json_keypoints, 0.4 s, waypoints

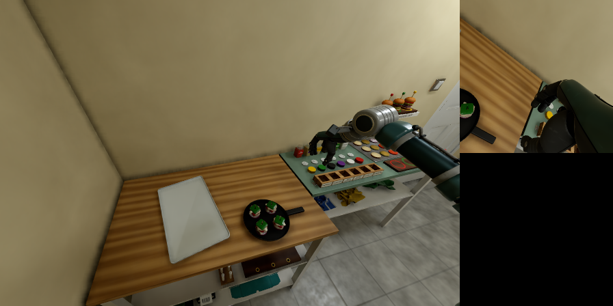R 529 -475 1218, -1 0 -100, 100 1 -1, 47, tips 15 16 124, 23 78 125, 7 78 125, -10 40 66, -22 39 60. Base. Head -14 37. Camera 126 -34 1617, 77 -19 -60, -25 -97 -1
{"arm": {"points": [529.4, -475.6, 1338.1, 495.1, -475.6, 1218.3, 562.1, -475.1, 1217.9], "thumb": [15.4, 15.8, 124.5], "index": [23.4, 77.8, 125.2], "middle": [6.8, 77.8, 125.1], "ring": [-10.0, 40.1, 65.8], "little": [-21.7, 38.6, 59.5]}, "base": [0.0, 0.0, 0.000], "head": [-0.249, 0.651]}

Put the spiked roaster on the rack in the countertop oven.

{"arm": {"points": [536.1, -474.3, 1335.8, 501.1, -474.5, 1216.3, 567.6, -473.9, 1215.4], "thumb": [15.5, 15.8, 124.5], "index": [24.4, 77.6, 125.2], "ring": [-10.0, 40.1, 65.3], "little": [-21.5, 38.6, 59.6]}, "base": [4.1, 2.7, 0.005], "head": [-0.247, 0.651]}
